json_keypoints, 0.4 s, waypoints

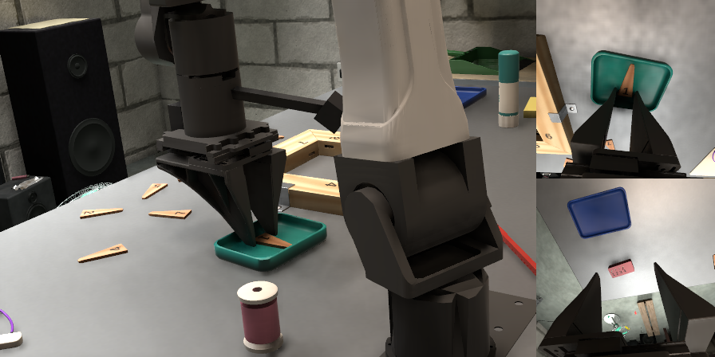R 399 -297 927, -4 1 -100, 2 100 1, 75. L 281 203 816, 0 0 -100, 12 99 0, 26. Camera -126 688 1079, 59 -74 -32, -80 -60 -10
{"right": {"points": [403.7, -299.0, 1046.8, 398.4, -344.8, 926.3, 400.0, -249.8, 927.6]}, "left": {"points": [281.9, 202.8, 936.1, 284.2, 225.6, 816.1, 278.8, 180.3, 816.0]}}

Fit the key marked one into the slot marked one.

{"right": {"points": [403.7, -298.9, 1046.9, 398.5, -344.7, 926.3, 400.0, -249.7, 927.6]}, "left": {"points": [281.8, 204.0, 936.1, 283.3, 217.6, 815.9, 279.7, 188.4, 816.2]}}
